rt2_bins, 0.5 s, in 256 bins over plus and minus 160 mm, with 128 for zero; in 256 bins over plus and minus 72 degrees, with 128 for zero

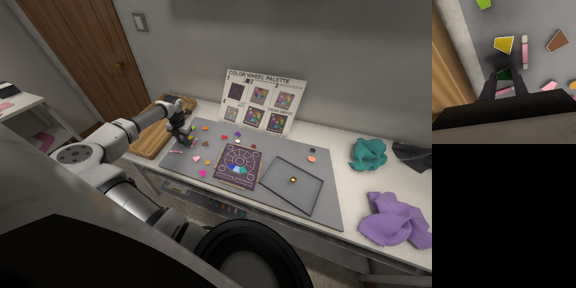R 607 422 808, 1 1 -100, 18 -98 -1, 32. Base. Camera 239 36 1360, 59 30 -75, 46 -89 0

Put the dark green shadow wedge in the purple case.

0 132 50 154 128 129 111 195 128 128 128
